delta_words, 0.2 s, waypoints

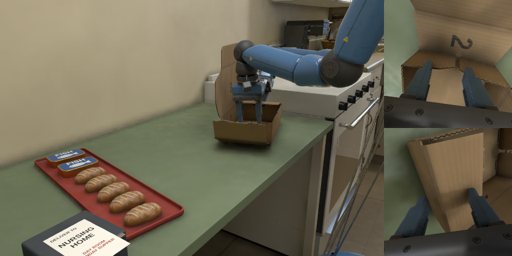R 271 308 1327, -33 80 -49, -29 -58 -76, 65. L 187 308 1066, 9 100 1, -93 8 35, 51. Base. Camera 1172, -1 30 95, 100 2 0

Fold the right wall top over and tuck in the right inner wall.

R left 4 down 1 near 13 tipaway 8 cw 3 tipleft 3 open 1 L left 1 down 6 tipright 1 open 1 B499501500
